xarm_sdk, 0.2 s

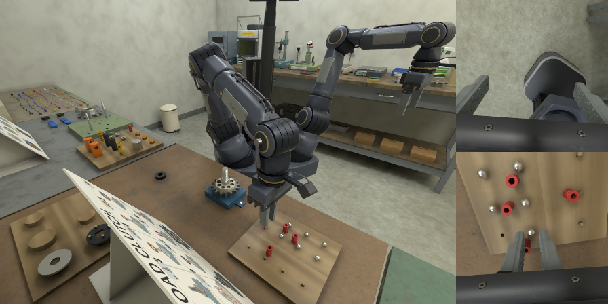R 527 -152 55, 0 0 -100, 58 -82 0, 18. L 272 420 221, 0 0 -100, 48 -88 0, 110. Base. Camera 893 -303 464, -86 13 -49, 15 99 -1
right.set_servo_cartesian([527.1, -152.0, 54.5, 180.0, -0.2, 35.2])
right.set_gripper_position(142)
left.set_servo_cartesian([271.9, 420.0, 221.2, -179.9, -0.2, 28.7])
left.set_gripper_position(850)
base.move(0.0, 0.0, 0.0)

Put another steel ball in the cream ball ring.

right.set_servo_cartesian([526.8, -150.1, 37.0, 180.0, -0.2, 35.2])
right.set_gripper_position(180)
left.set_servo_cartesian([272.0, 420.0, 221.2, -179.9, -0.3, 28.7])
